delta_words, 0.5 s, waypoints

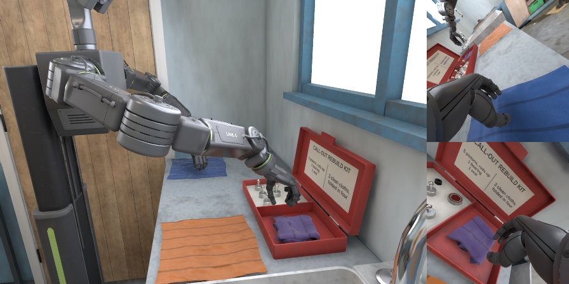R 168 387 704, -1 100 0, 100 1 10, 26, tips 13 20 104, 18 59 105, 4 59 105, -11 59 102, -23 61 92. L -99 473 1208, 0 100 0, -35 0 94, 40, tips 12 -13 104, 18 -65 105, 3 -65 105, -11 -66 102, -23 -68 92. Base. Camera 514, -1 28 96, 100 5 0

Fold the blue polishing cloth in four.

R right 0t500500500i500500500r500500500l500500500 L down 26 away 5 tipaway 0 open 1t500500500i500500500m500500500r500500500l500500500 B500500500
